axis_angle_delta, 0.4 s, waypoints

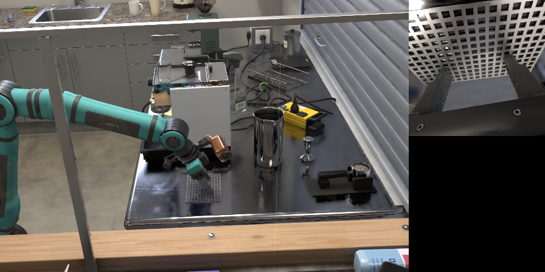R 809 -174 18, 44 -3 -90, 7 100 0, 72. Base. Camera 567 -1562 959, 15 87 -47, 98 -19 -5

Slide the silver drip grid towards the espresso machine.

position: -6.7 3.8 -0.6; rotation: 0.18 0.93 0.31 1.8; gripper: 7.2
base: 0.0 0.0 0.0
